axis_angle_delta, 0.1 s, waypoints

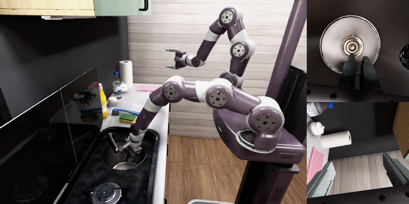R 398 -450 1249, 79 -61 -8, 6 -6 100, 94. L 578 50 812, 28 -1 -96, 70 -68 21, 15. Camera 379 752 1504, 9 -90 -43, -99 -10 1

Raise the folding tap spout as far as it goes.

right position: 0.0 0.0 -0.1; rotation: 0.10 0.32 0.94 0.8
left position: 0.7 0.4 1.5; rotation: -0.86 -0.20 0.47 14.9; gripper: 1.5
